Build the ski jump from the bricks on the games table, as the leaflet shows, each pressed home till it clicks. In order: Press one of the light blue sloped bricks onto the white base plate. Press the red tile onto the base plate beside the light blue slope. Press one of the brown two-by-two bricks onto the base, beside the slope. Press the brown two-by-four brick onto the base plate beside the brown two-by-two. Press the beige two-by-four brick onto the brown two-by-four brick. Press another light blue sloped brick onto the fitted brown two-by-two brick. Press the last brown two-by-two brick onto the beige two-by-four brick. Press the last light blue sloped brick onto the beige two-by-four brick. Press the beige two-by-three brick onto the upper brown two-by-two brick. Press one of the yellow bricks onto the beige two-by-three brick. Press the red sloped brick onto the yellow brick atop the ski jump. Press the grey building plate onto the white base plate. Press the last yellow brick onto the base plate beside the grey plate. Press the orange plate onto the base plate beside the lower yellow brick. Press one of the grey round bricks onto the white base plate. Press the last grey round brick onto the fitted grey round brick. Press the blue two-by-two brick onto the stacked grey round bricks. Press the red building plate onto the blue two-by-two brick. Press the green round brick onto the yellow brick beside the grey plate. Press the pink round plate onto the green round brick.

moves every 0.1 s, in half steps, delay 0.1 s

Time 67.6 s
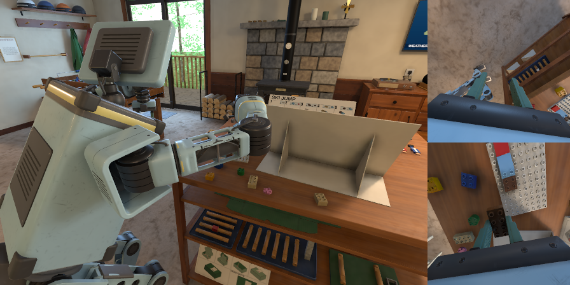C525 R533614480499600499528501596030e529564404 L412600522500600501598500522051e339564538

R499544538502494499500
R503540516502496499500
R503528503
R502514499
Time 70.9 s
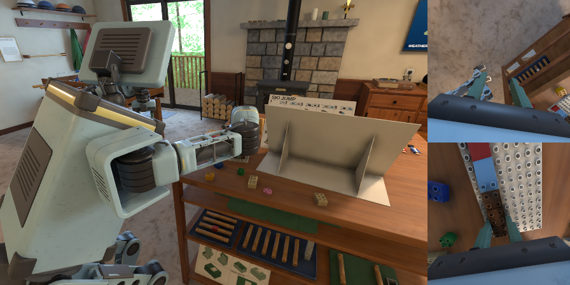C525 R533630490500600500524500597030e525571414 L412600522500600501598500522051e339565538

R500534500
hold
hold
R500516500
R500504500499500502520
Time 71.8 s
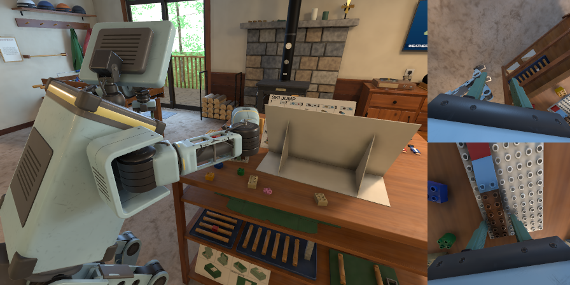C525 R533631490499600500524501597050e525571414 L412600522500600501598500522051e339565538

R500484500
R499468496500504500500
R493450477500522500500
R486444454500544500500
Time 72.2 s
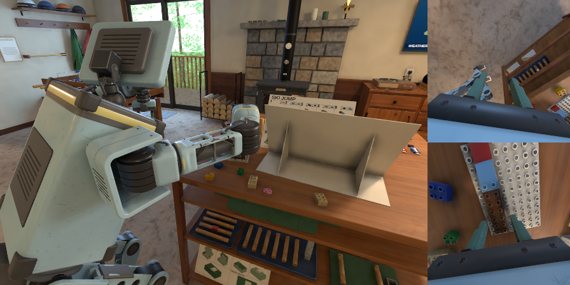C525 R532624488499600500531501595050e526568412 L412600522500600500598500522051e339565538

R478456425500558500500
R470476407500566500500
R468488397501570502500
R467494395499570502500e526488403
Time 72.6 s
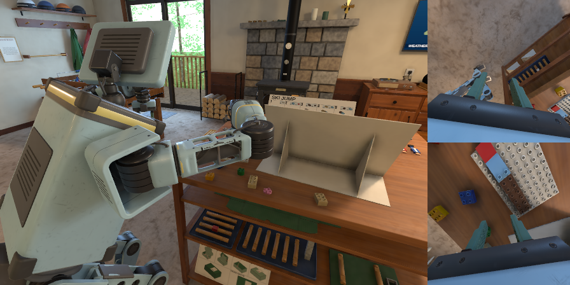C525 R527618472500600501566499575050e532565399 L412600522500600500598500522051e339565538

R475496395499568502500
R486496396499568502500
R514498400499570502500
R545498414499570502500
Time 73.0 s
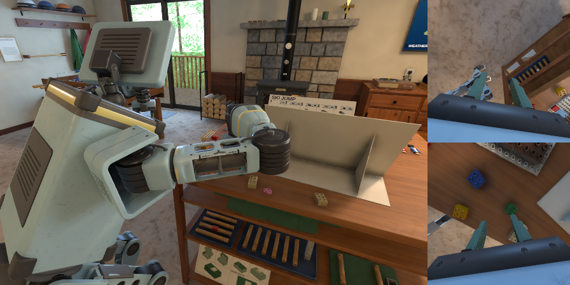C525 R524616448500600501597500526050e536563371 L412600522500600500598500522051e339565538

R571504437498568501500
R580512462498562501500
R563530481498552501500
R539544491500540500500e500510492
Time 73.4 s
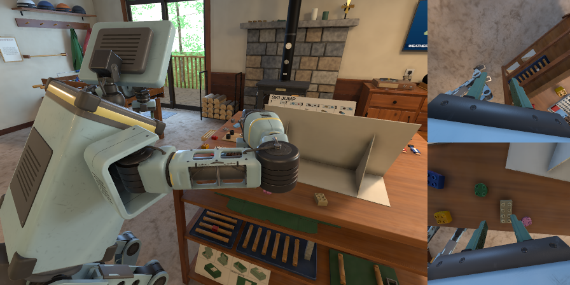C525 R538618438499600501599501484050e536565362 L412600522500600501598500522051e339565538

R515540495500520500500
R504528499500506500500
R500516500
hold
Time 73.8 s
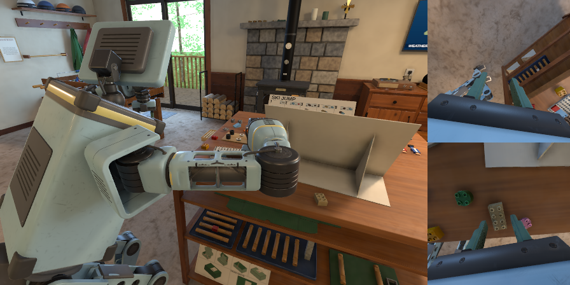C525 R541626437499600500596501470050e536567361 L412600522500600501598500522051e339564538

hold
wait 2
R498506501499502498500
R496514501
R496522501
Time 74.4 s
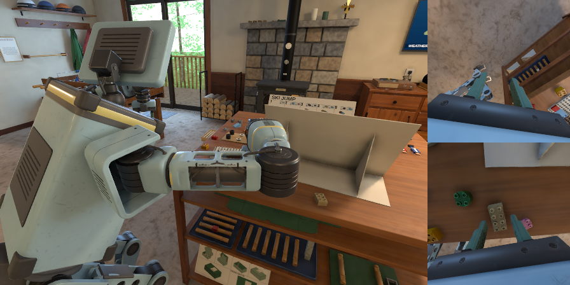C525 R541627437500600500595500470050e536568361 L412600522500600501598500522051e339564538

R500524500
R500520500
R500514500
R500508500
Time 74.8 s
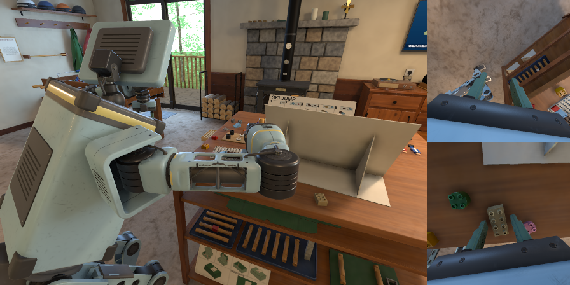C525 R540631437500600500595500470050e536570361 L412600522500600501598500522051e339564538

hold
hold
R500500500500500500460
R500500500500500500460
